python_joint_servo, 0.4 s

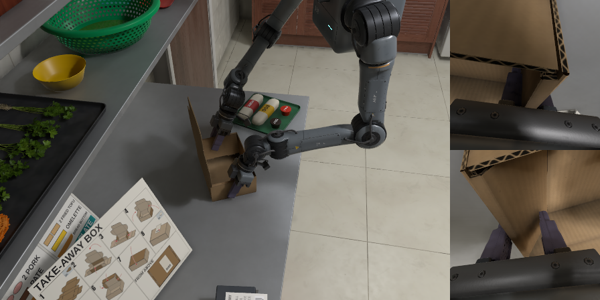R joints 26 19 -63 85 -22 -58 83, 481 -12 60, 44 15 -88, -8 99 13, 42. L joints -10 8 -13 94 7 -59 13, 453 223 26, 43 4 -90, -9 100 0, 14. Torso joints 631. Base. Camera 577 1242 1155, -8 -74 -67, -99 15 -5
right.servo_j([0.449, 0.336, -1.096, 1.490, -0.387, -1.010, 1.456])
right.gripper.move(0.042)
left.servo_j([-0.166, 0.132, -0.224, 1.643, 0.122, -1.022, 0.233])
left.gripper.move(0.014)
torso.move(0.631)
base.move(0.000, 0.000, 0.000)

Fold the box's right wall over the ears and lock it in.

right.servo_j([0.465, 0.322, -1.145, 1.453, -0.339, -1.023, 1.437])
left.servo_j([-0.168, 0.135, -0.229, 1.641, 0.124, -1.011, 0.231])
left.gripper.move(0.012)
